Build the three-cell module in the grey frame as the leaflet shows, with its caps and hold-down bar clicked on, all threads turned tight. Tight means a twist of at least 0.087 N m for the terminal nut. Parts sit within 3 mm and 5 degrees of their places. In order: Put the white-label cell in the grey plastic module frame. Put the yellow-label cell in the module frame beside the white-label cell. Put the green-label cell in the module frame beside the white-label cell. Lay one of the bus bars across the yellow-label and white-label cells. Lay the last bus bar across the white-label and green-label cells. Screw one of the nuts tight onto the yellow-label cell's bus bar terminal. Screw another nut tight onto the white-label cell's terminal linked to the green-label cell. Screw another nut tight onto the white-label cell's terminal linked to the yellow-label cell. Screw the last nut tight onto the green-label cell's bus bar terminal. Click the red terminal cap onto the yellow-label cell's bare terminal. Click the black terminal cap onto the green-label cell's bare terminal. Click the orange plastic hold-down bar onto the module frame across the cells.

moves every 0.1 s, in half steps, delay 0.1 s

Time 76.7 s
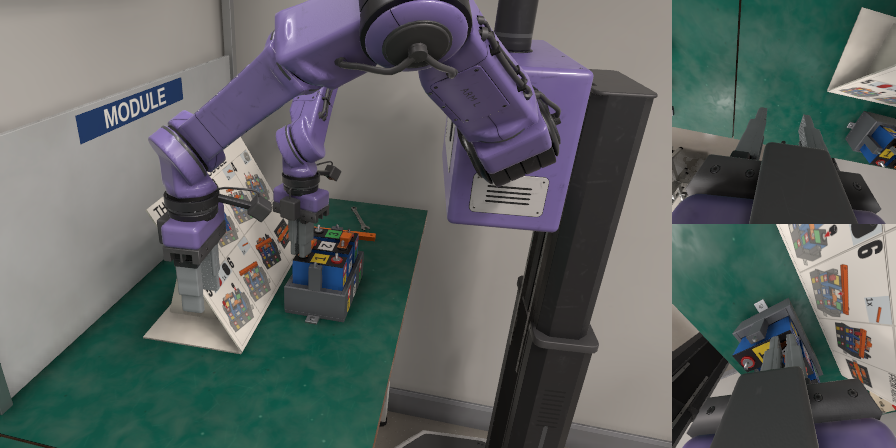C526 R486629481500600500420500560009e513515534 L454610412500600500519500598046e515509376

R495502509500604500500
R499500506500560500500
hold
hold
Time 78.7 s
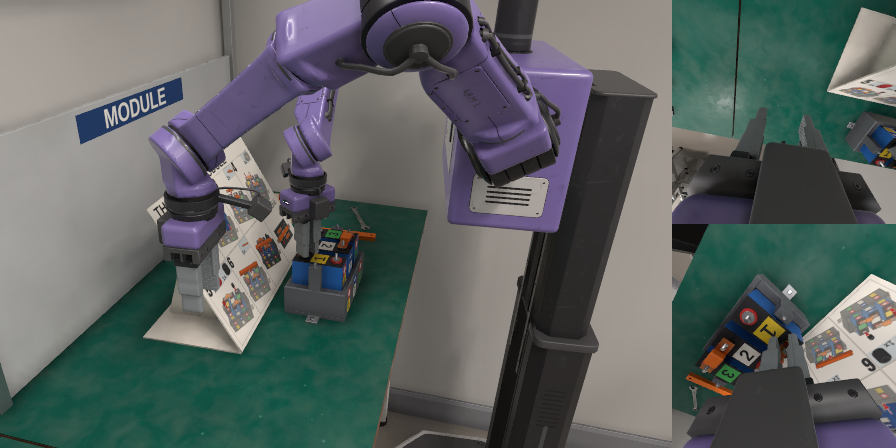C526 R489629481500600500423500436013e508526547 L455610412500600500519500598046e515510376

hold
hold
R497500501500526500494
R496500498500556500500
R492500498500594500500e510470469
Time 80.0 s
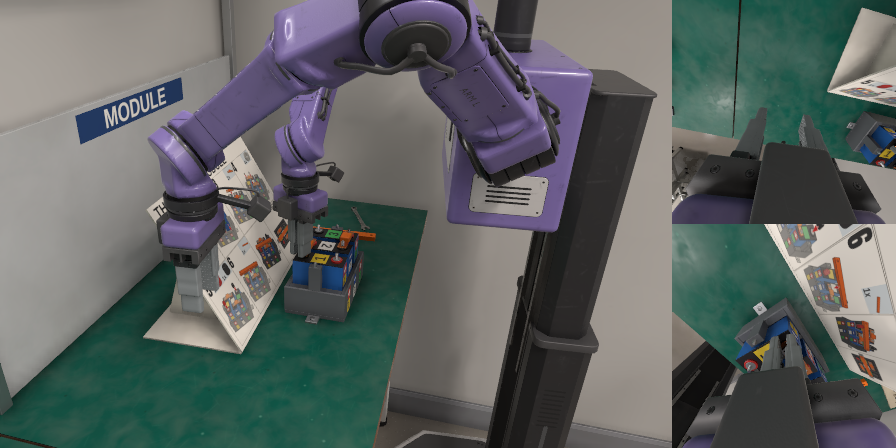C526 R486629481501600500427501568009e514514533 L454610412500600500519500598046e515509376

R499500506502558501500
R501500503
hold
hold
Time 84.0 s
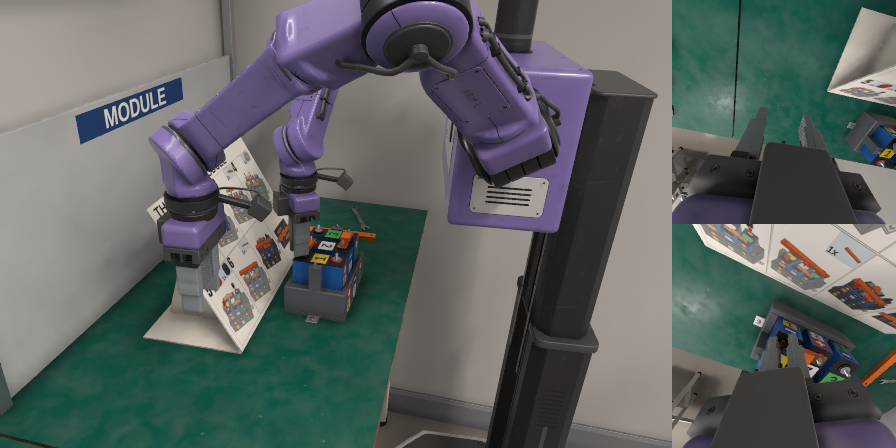C526 R485629482500600500459500591013e516512528 L455610412500600500519500598046e515510376

R508500493500378500500e475530548
R510500494498360499500
R510500494498354499500
R511500497500352500500
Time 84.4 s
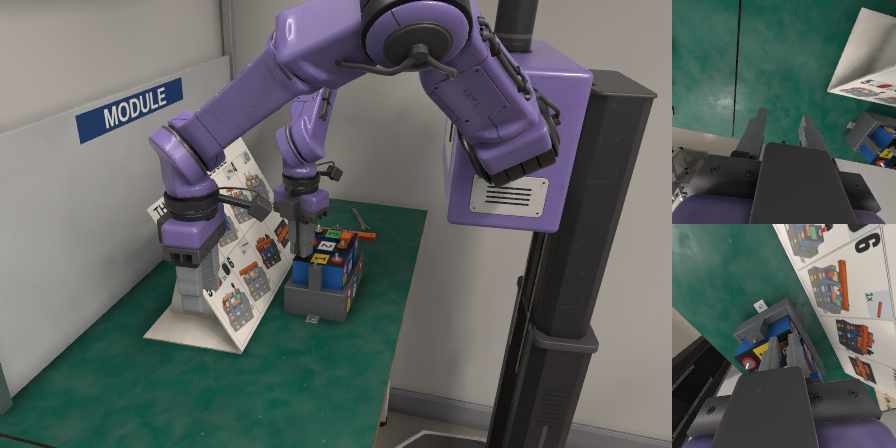C526 R487629481501600500411501546013e513516534 L454610412500600500519500598046e515510376

R512500499499350502500e478544554
R512500502499350502500e480546555
R512500504499358502500e484546552
R507500504500398500500
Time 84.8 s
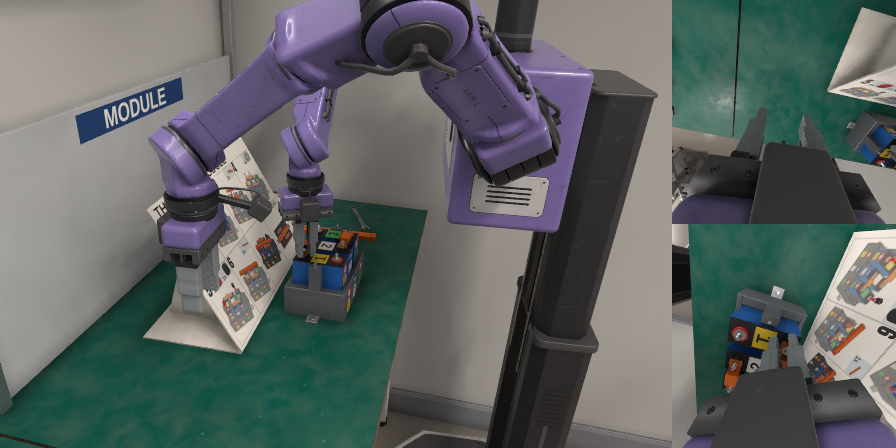C526 R488629480500600500406500465013e509522543 L454610412500600500519500598046e515509376

R505500503500442500500
hold
hold
hold
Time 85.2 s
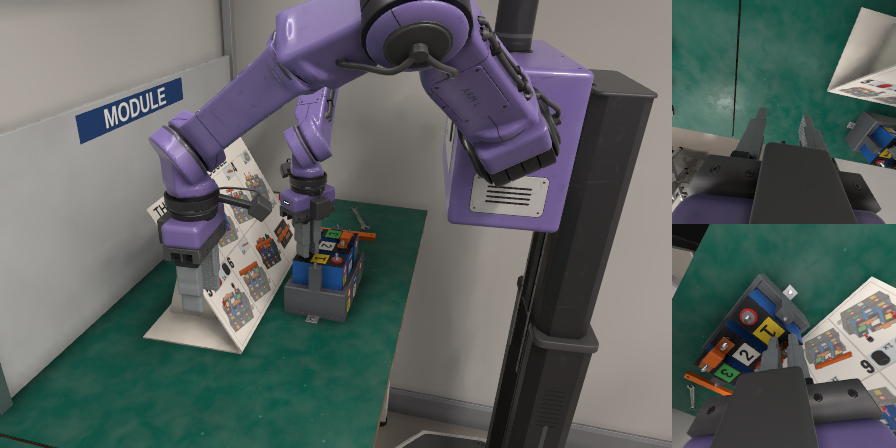C526 R489629481500600500424500435013e508527547 L455610412500600500519500598046e515509376

hold
R497500501500526500494
R494500499500556500500
R492500498500596500500e510470469
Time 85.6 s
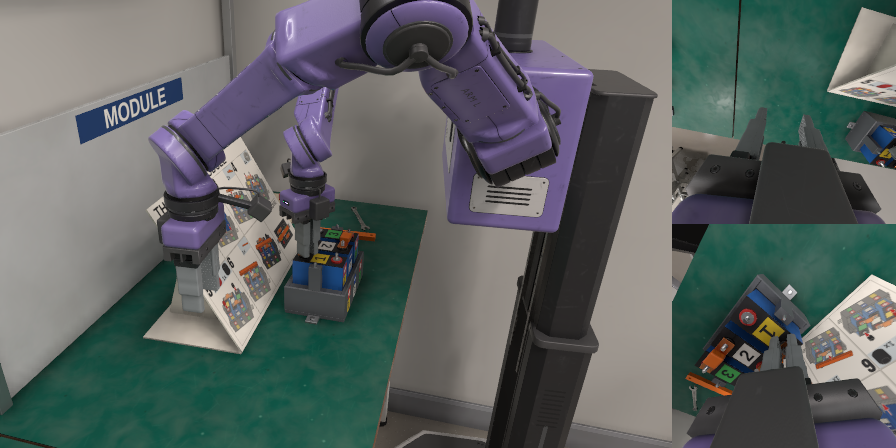C526 R489629481500600500420500440010e508526547 L454610412500600500519500598046e515509376

R490500497500622500500e512464459
R489500499500640500500e516460452
R488500501500646500500e519458447
R489500503500650500500e522458446
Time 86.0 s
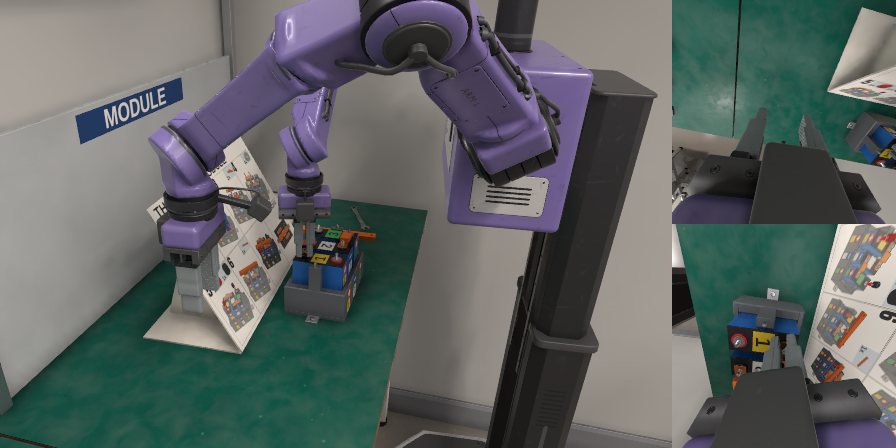C526 R487629480500600500400500501009e510521542 L454610412500600500519500598046e515509376

R490500506500650500500e525460443
R491500509501650498500e528462442
R493500510501642498500e529466445
R496500507502604501500e520478461
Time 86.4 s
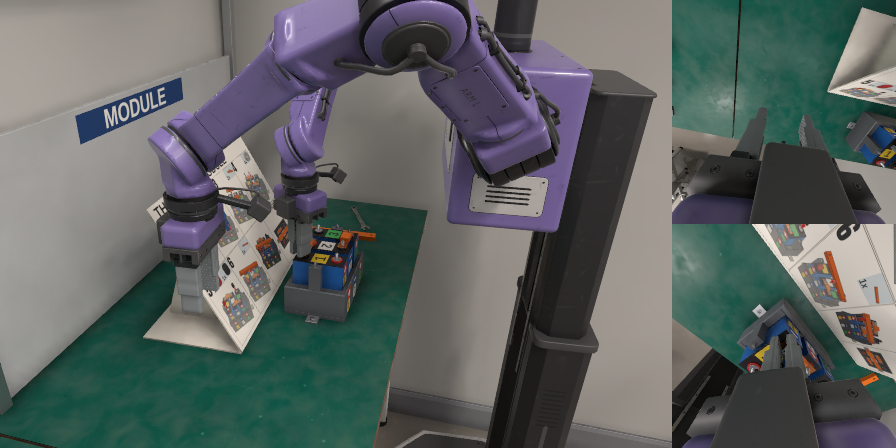C526 R485630481501600499434501575009e514514533 L454610412500600500519500598046e515509376

Re512488477
hold
R500500500500506500500
hold
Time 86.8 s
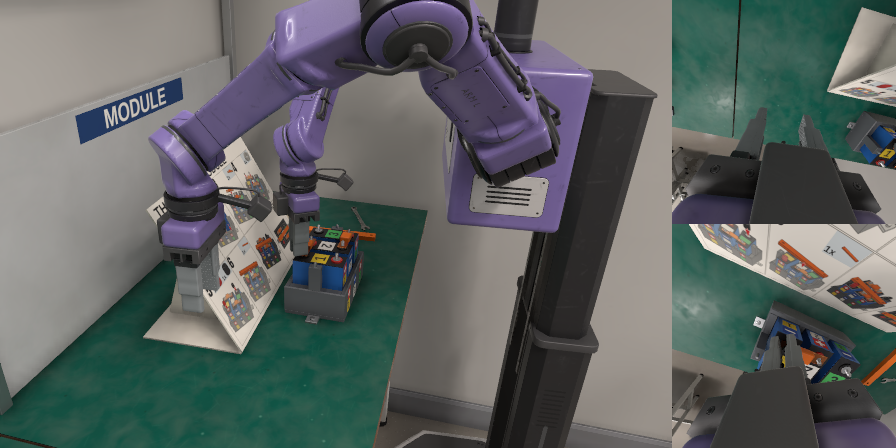C526 R485630482500600500464500593009e516512528 L454610412500600500519500598046e515510376

hold
R502500496500474500504
R503500495500444500500
R505500494500406500500
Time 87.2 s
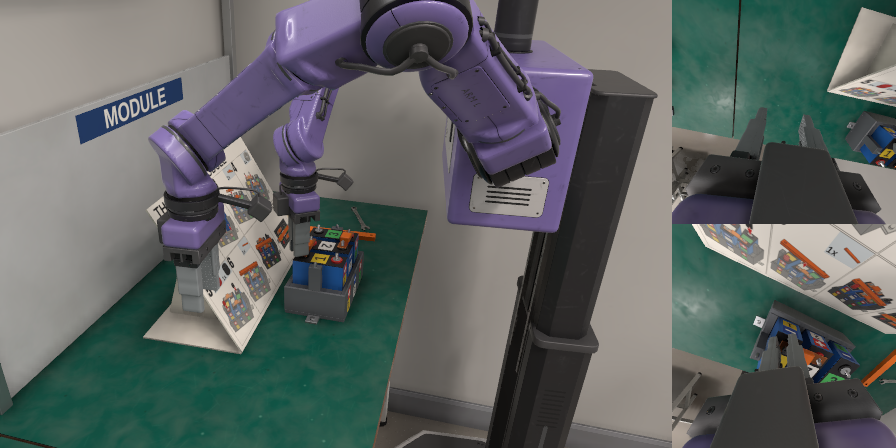C526 R485630482500600500459500591013e516512528 L454610412500600500519500598046e515510376

R507500495500378500500
R510500494500360500500e474536554
R512500495500352500500e472542558
R511500497500350500500e475544557
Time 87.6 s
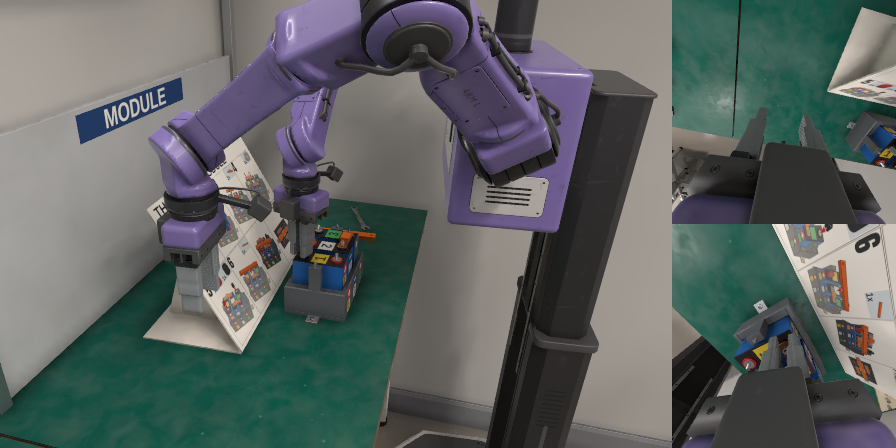C526 R486630481500600500411500546013e513516534 L454610412500600500519500598046e515510376

R512500499500350500500e478546554
R512500502500350500500e482546552
R512500504500358500500e486544549
R507500504500398500500
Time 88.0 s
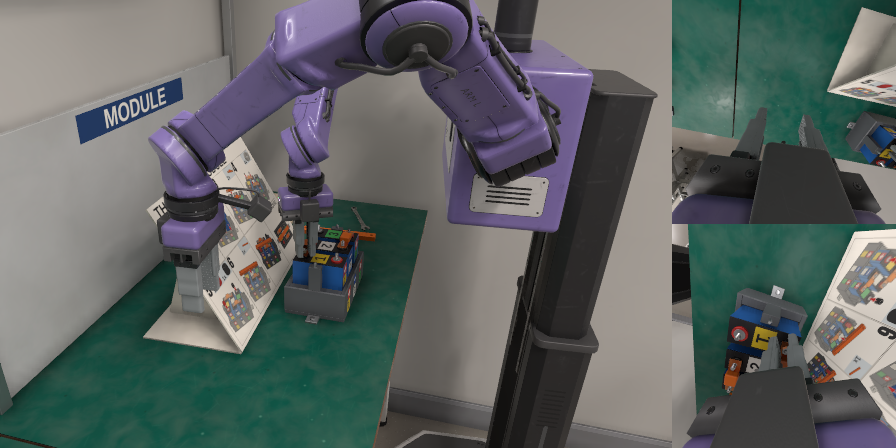C526 R489630481501600500406501465013e509523543 L454610412500600500519500598046e515509376

R505500503500442500500
hold
hold
hold
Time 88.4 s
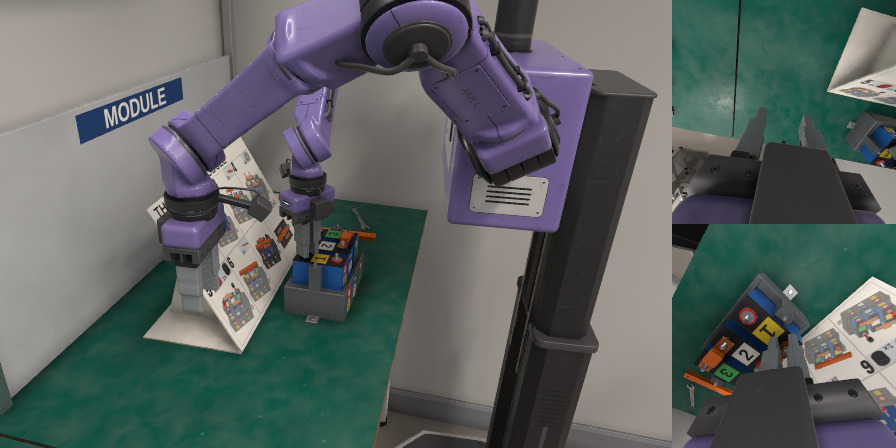C526 R489630481500600500424500435013e508527547 L454610412500600500519500598046e515509376

hold
R498500499500528500494
R495500497500558500500
R492500498500596500500e509470471
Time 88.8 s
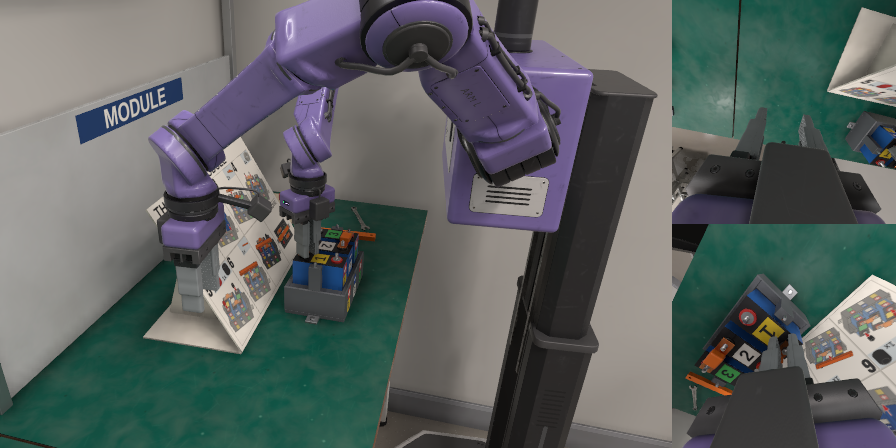C526 R489630481500600500420500440010e508527547 L454610412500600500519500598046e515509376

R490500497500622500500e512464464
R488500498500640500500e516460456
R488500501500646500500e520458449
R488500505500648500500e523458447
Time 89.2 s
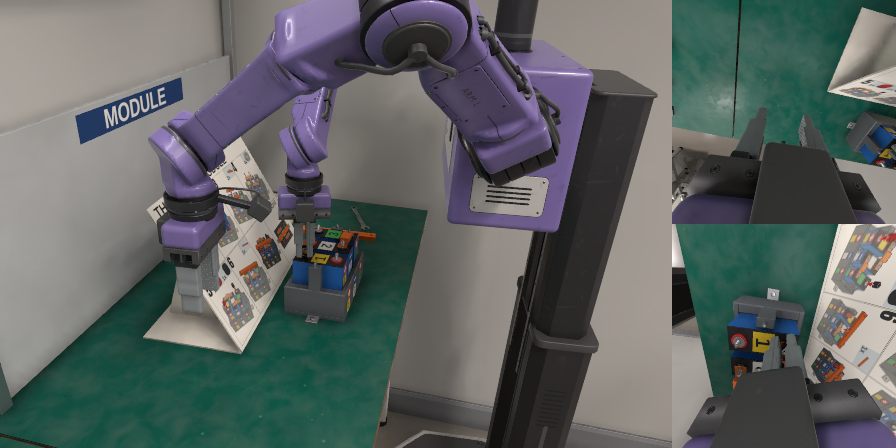C526 R487630480501600500400501502009e509521542 L454610412500600500519500598046e515509376

R490500506502650501500e524458445
R491500509502650501500
R493500510502642501500
R496500507500604500500
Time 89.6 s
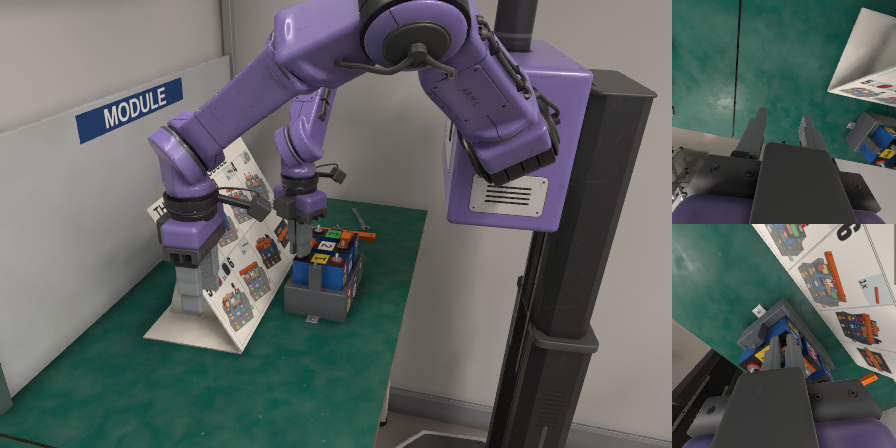C526 R485630481500600500434500575009e513515533 L454610412500600500519500598046e515509376

hold
R501500503500524500500
hold
hold
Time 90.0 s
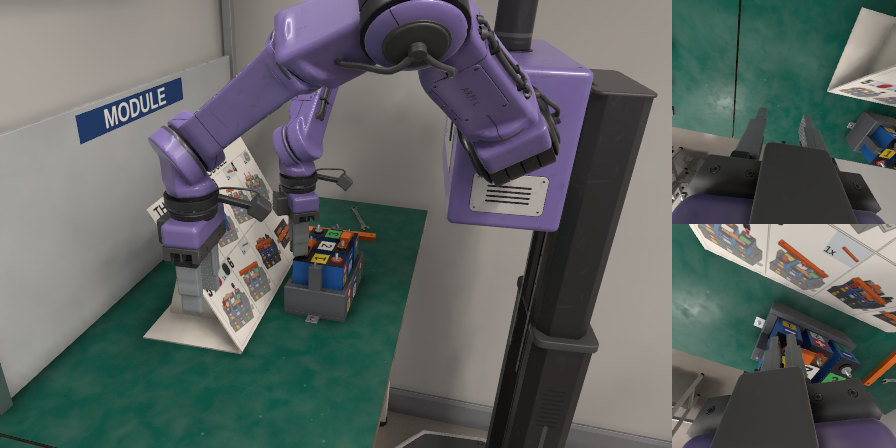C526 R485630482500600500465500593009e516512528 L454610412500600500519500598046e515509376

hold
R504500497500472500504
R505500496500442500500
R505500494500404500500e480524539
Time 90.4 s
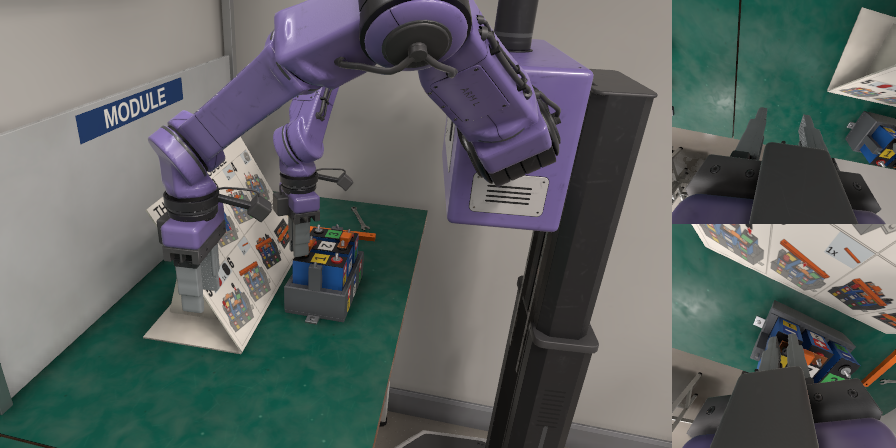C526 R485630482500600500459500591013e516512528 L454610412500600500519500598046e515509376

R506500492500378500500e474534550
R508500493500362500500e473540556
R510500494500354500500e476542555
R511500497500352500500e478544556
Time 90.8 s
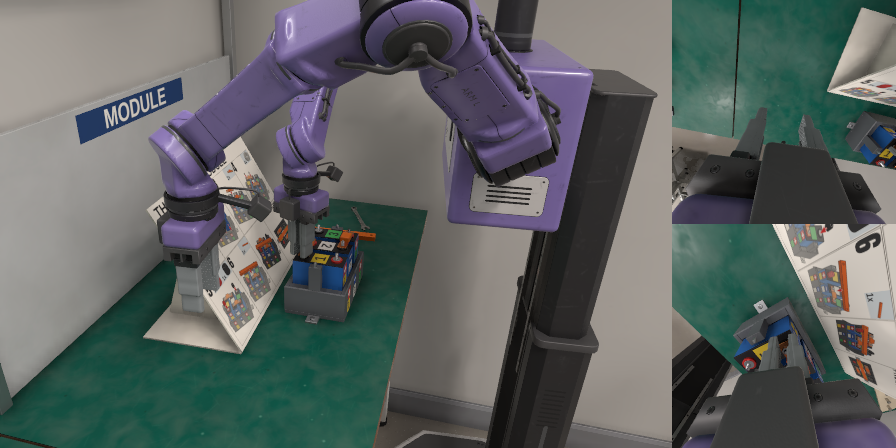C526 R486630481500600500411500546013e512516535 L454610412500600500519500598046e515509376

R512498499500350500500e479544552
R512500502500350500500e482546552
R512500504499358502500e486544549
R509500505499396502500e491532534
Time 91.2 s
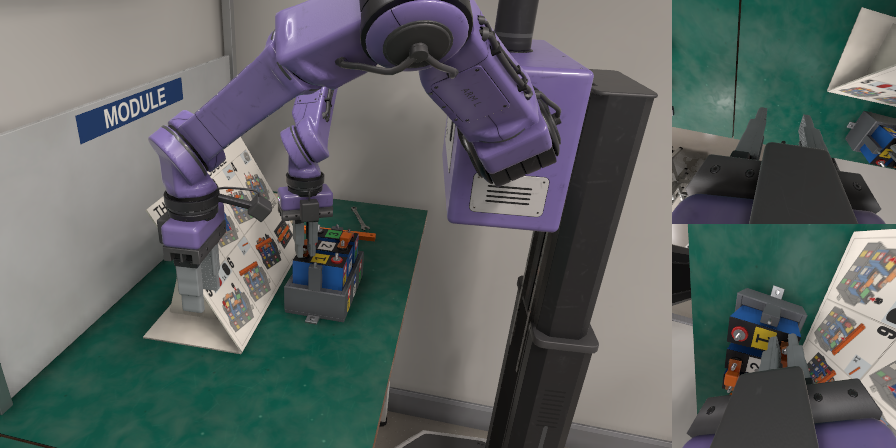C526 R488630481501600500406501465013e509523543 L454610412500600500519500598046e515509376

R505500503500442500500
hold
hold
hold
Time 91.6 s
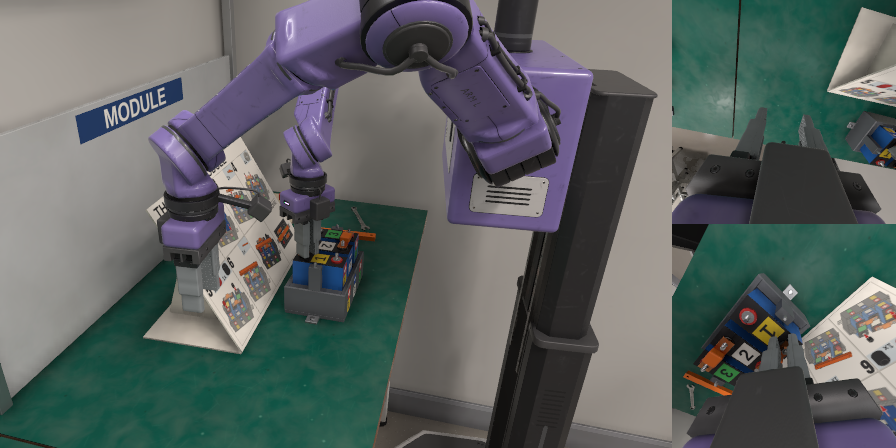C526 R489630481500600500424500435013e508527548 L454610412500600500519500598046e515509376

hold
R498500499500526500494
R496500498500556500500
R493500496500596500500e509470471
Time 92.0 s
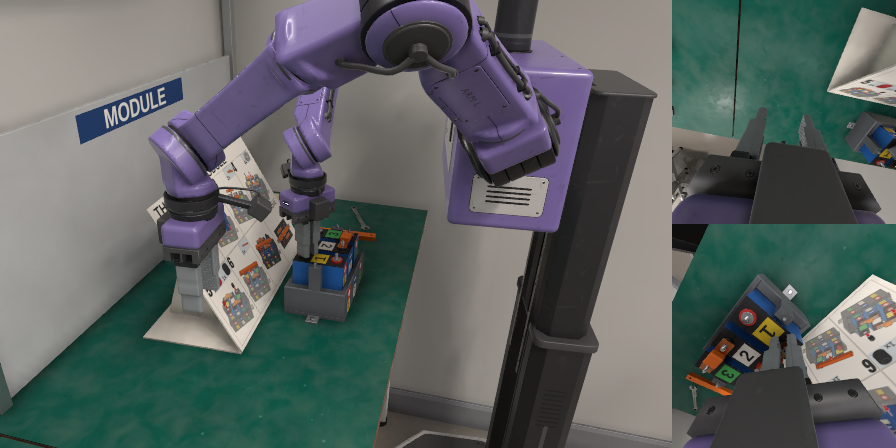C526 R489630481500600500420500439009e508527547 L454610412500600500519500598046e515509376

R490500497500622500500e512464464
R488500498500640500500e515460454
R488500501500646500500e520456449
R489500503500650500500e522456446
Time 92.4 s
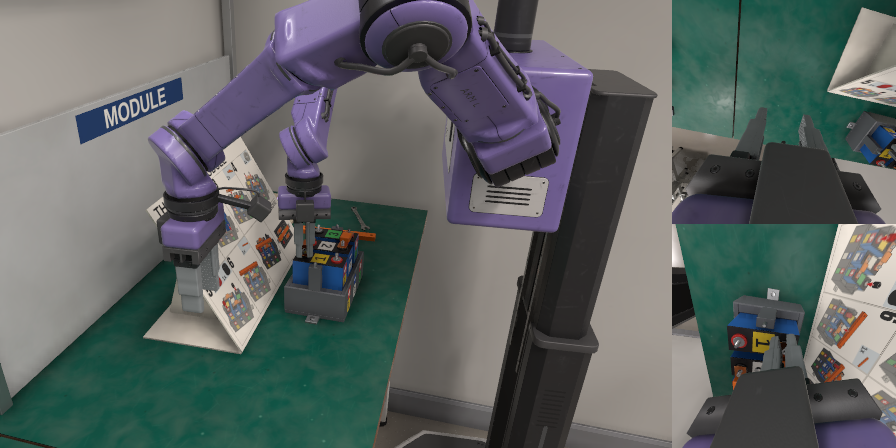C526 R487630480501600500400501502009e509522542 L454610412500600500519500598046e515509376

R490500506500650500500e524458445
R491500509502650501500e527460444
R493500510502642501500
R496500507500604500500
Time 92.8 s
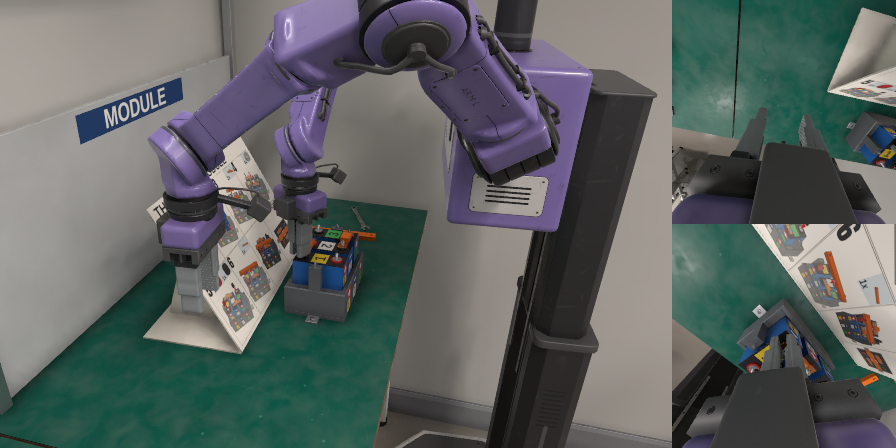C526 R485630481500600500434501575009e513515534 L454610412500600500519500598046e515509376

R500500504500558500500
hold
hold
hold
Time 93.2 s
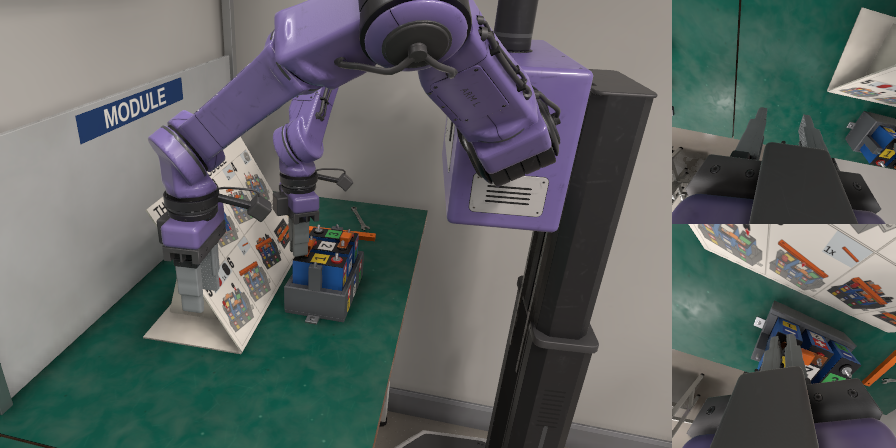C526 R485630482500600500464500593009e516512529 L454610412500600500519500598046e515509376

R502500501500500500500
R503500499500486500504
R504500497500460500500
R505500494500424500500
R506500492500392500500
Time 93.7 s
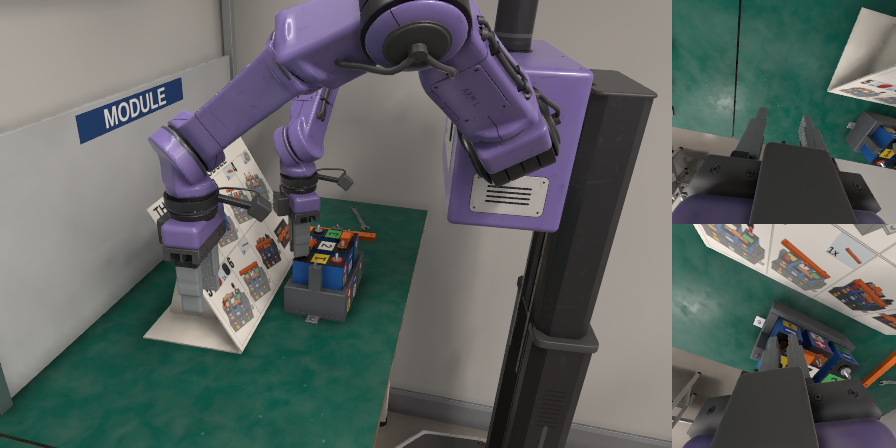C526 R485630482500600500458500591013e516512529 L454610412500600500519500598046e515509376

R508500493500368500500e473538551
R510500494500356500500e473542556
R512500495500352500500e474546559
R513500498500350500500e478546554
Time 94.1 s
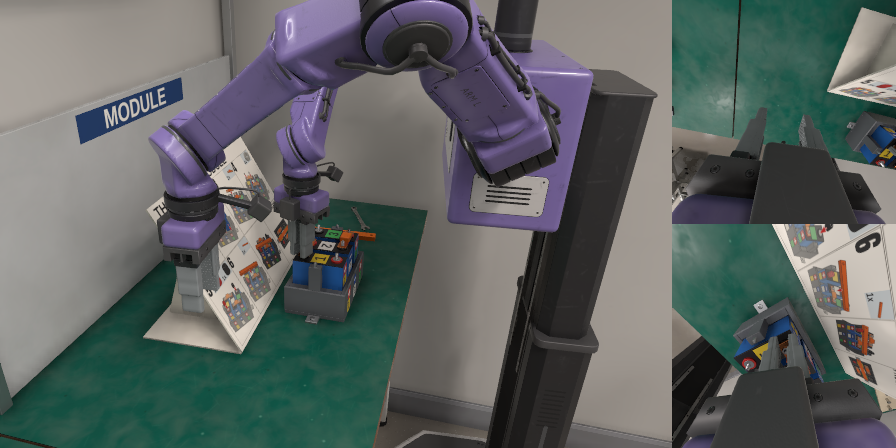C526 R487630481500600500411500546013e512517536 L454610412500600500519500598046e515509376

R512500499500350500500e481546553
R512500504500350500500e485546551
R509498505499376502500e488540541
R505500503499420502500
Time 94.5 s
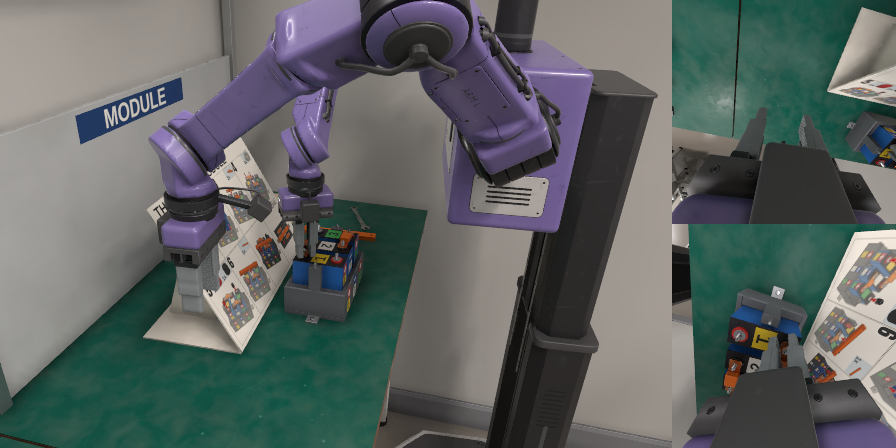C526 R489630480501600500406501465013e508524545 L454610412500600500519500598046e515510376

hold
R502500501
hold
hold
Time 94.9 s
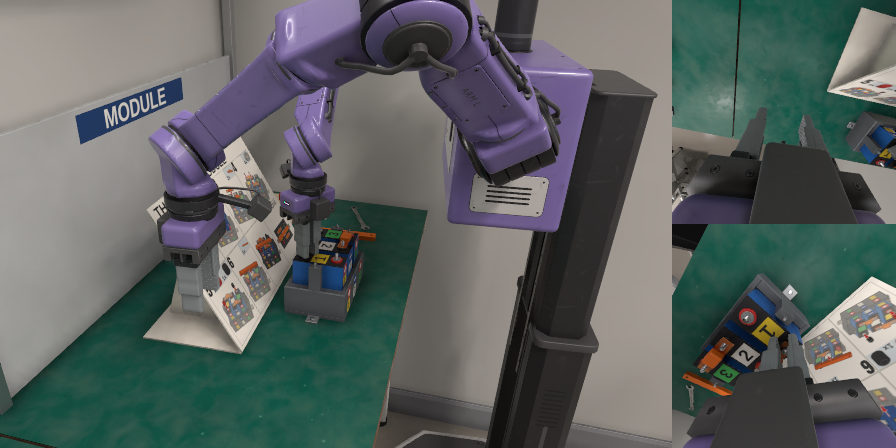C526 R489630481500600500424500435013e508528548 L454610412500600500519500598046e515509376

R500500500500506500494
R498500499500528500500
R495500497500556500500
R493500496500592500500
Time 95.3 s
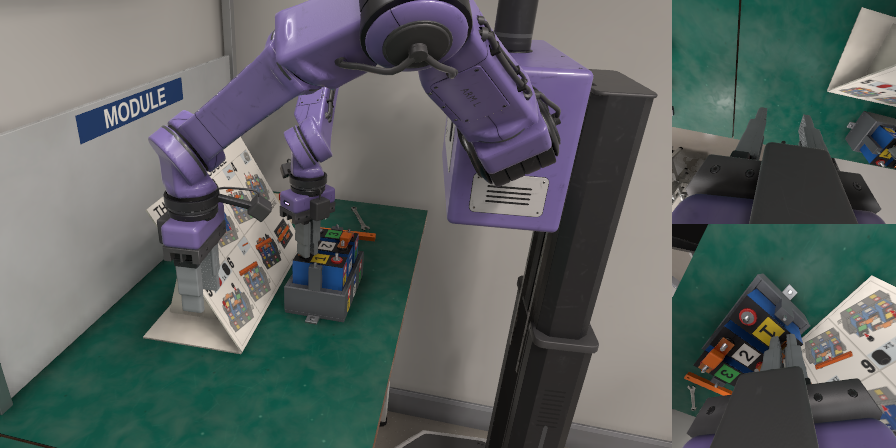C526 R489630481500600500422500438009e508527548 L454610412500600500519500598046e515509376

R490500497500620500500e511464461
R488500498500638500500e514462456
R488500501500646500500e518460453
R488500505500650500500e521460448
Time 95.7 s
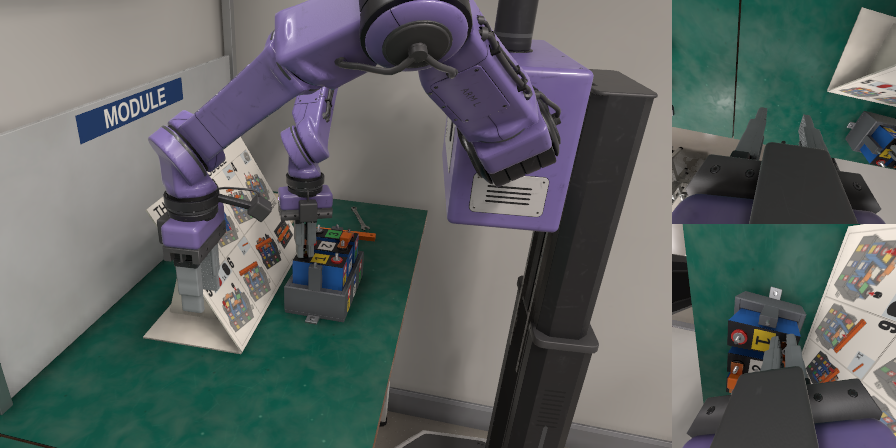C526 R488630480500600500400500491009e509522542 L454610412500600500519500598046e515509376

R490500506500650500500
R491500509500650500500
R493500510500642500500
R496500507500604500500
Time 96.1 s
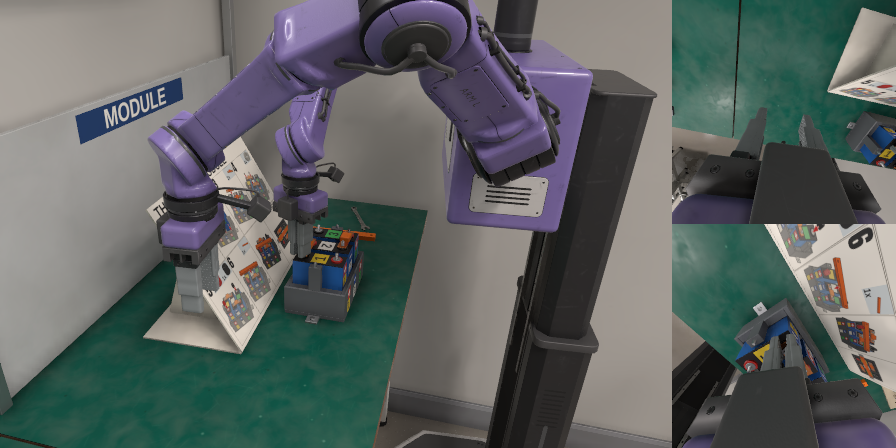C526 R486630481500600500427500568009e513515534 L454610412500600500519500598046e515509376

hold
R501500503500524500500
hold
hold
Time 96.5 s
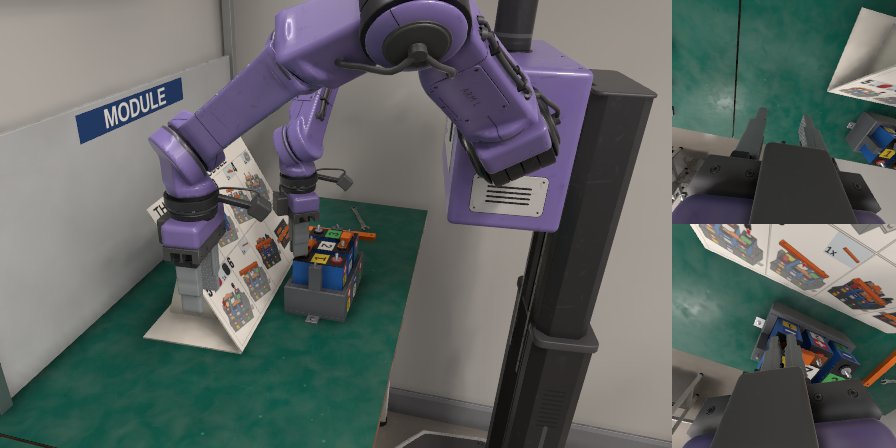C526 R485630482500600500464500593009e516512528 L454610412500600500519500598046e515509376

hold
R504500497500472500504
R505500496500442500500e484518526
R506500492500404500500
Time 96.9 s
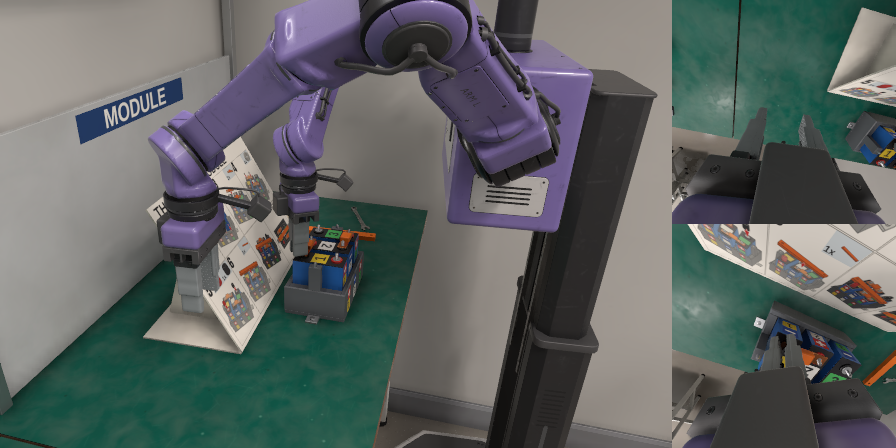C526 R485630482500600500463500593013e516512528 L454610412500600500519500598046e515509376

R506500492500378500500
R508500493500360500500e475538552
R510500494500354500500e474544554
R511500497500352500500e478544556
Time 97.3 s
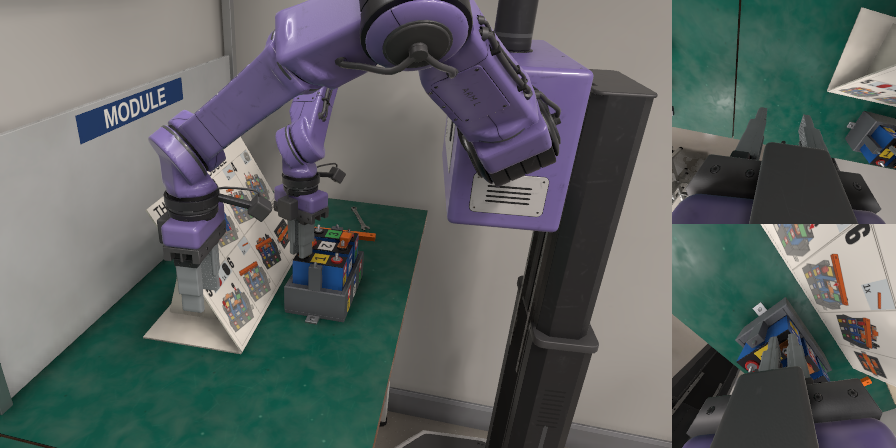C526 R486630481500600500416500555013e512516535 L454610412500600500519500598046e515509376

R512500499500350500500e479546552
R512500502499350502500e482548552
R512500504499358502500e486546549
R509500505499398502500
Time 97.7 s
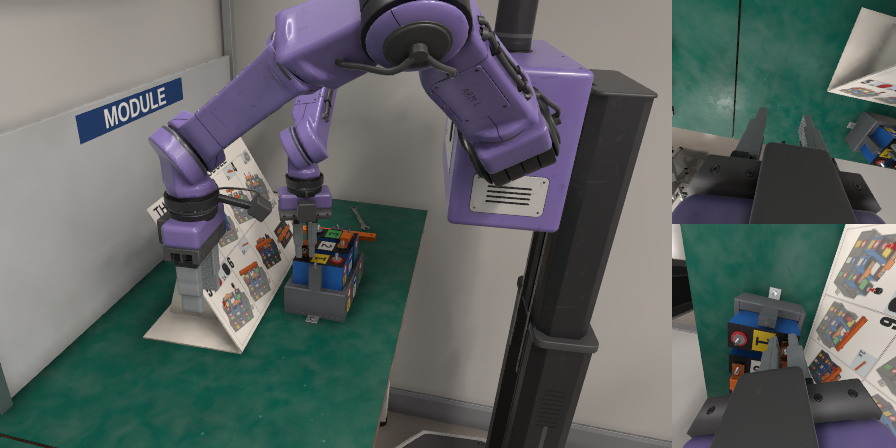C526 R488630480501600500403501475013e509524544 L454610412500600500519500598046e515509376

R505500503500442500500
R502500501
hold
hold
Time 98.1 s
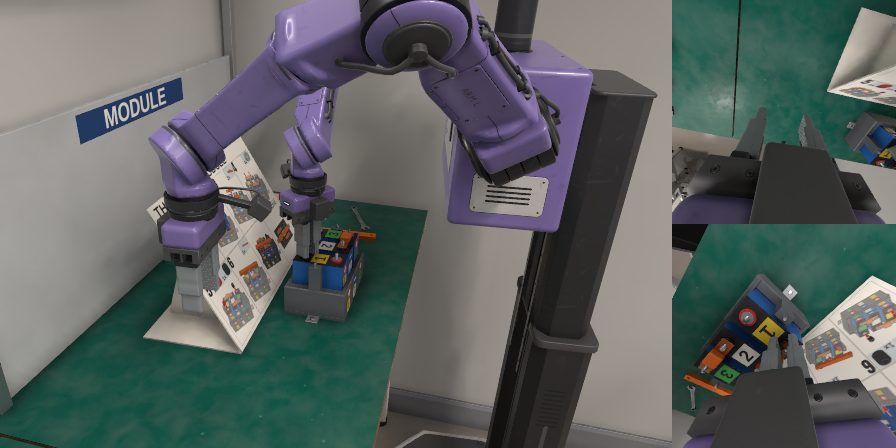C526 R489630481500600500424500435013e507528548 L454610412500600500519500598046e515509376

hold
R498500499500526500494
R496500498500556500500
R493500496500594500500e509470471
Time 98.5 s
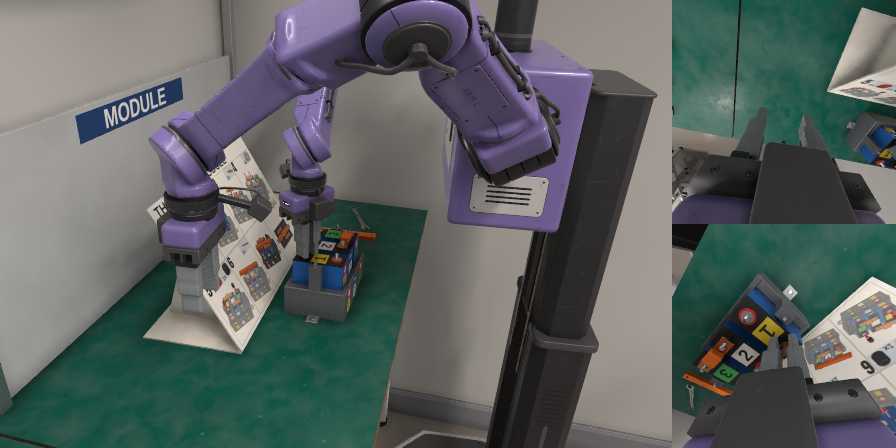C526 R489630481500600500423500437010e507528548 L454610412500600500519500598046e515509376

R490500497500622500500e511462461
R489500499500640500500e515458454
R488500501500648500500e518456448
R489500503500650500500e521458448
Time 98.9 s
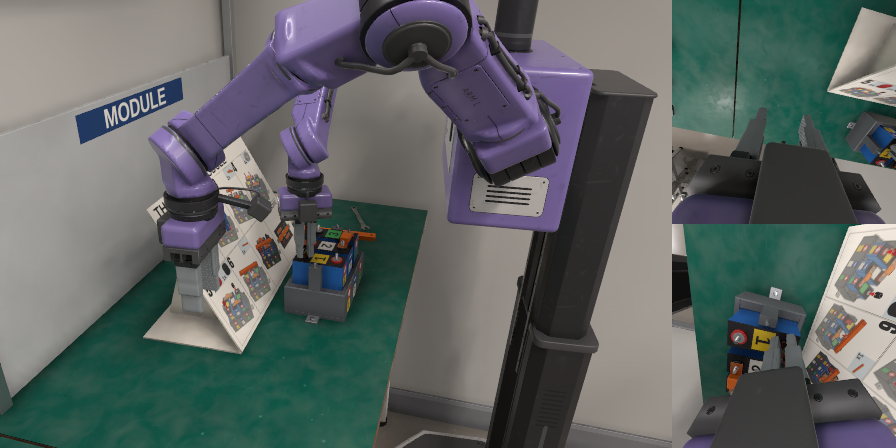C526 R488630480500600499400500491009e509522542 L454610412500600500519500598046e515509376

R490500506502650501500e523460447
R491500509501650498500e527460444
R493500510500642500500e528464447
R496500507500604500500
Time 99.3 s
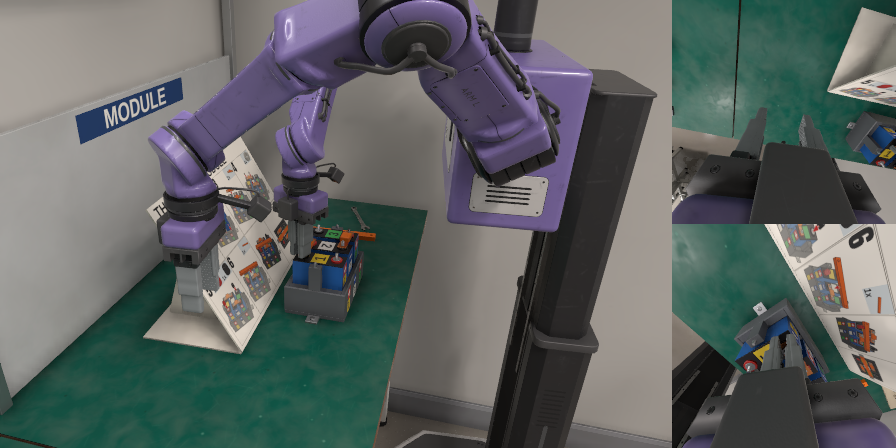C526 R486630481500600500427500568009e513516534 L454610412500600500519500598046e515509376

hold
hold
R500500500500506500500
hold
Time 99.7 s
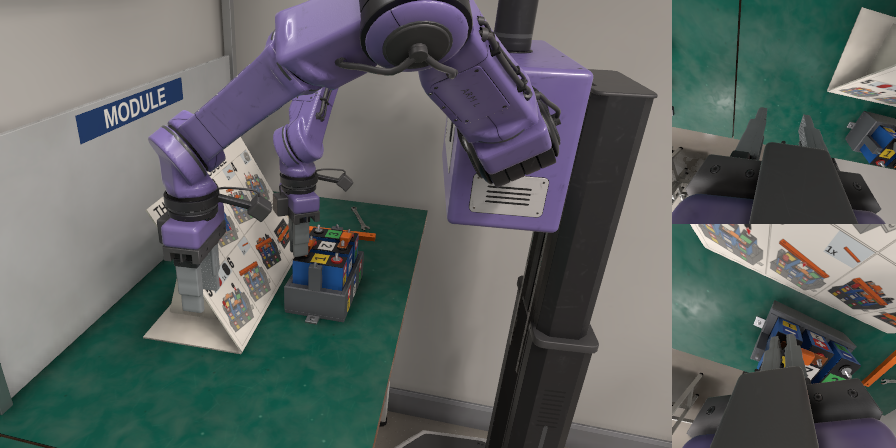C526 R485630482500600500464500593009e515512529 L454610412500600500519500598046e515509376

hold
R502500496500474500504
R503500495500444500500
R505500494500406500500
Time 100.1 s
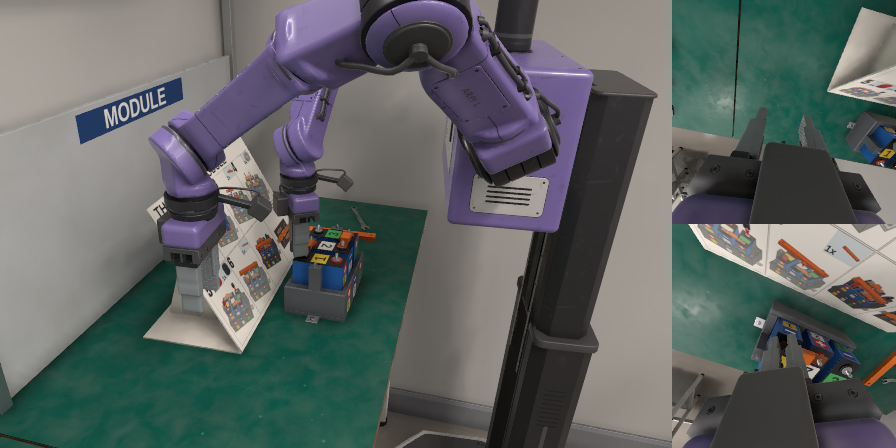C526 R485630482500600500462500593013e515512529 L454610412500600500519500598046e515509376

R508500493500378500500e476532546
R510500494500360500500e474540554
R510500494500352500500e475544557
R511500497500350500500e477546553
